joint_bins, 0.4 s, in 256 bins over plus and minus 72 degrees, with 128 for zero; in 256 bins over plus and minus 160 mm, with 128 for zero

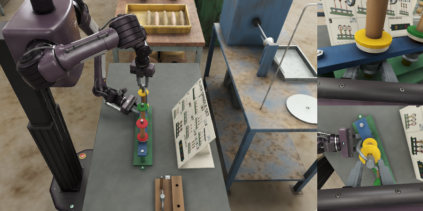R joints 110 -12 -121 91 -54 18 -58, 386 104 271, 0 0 -100, 95 -30 0, 30. L joints 17 34 -106 73 67 -4 -126, 386 105 59, 89 -40 -24, -41 -91 0, 37. Torso joints 876. Base. Camera 424 -877 1124, 3 70 -72, 100 -3 2

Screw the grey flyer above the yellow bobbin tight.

128 128 128 128 127 128 50 69 128 128 128 128 128 128 128 3 128 128 128 128
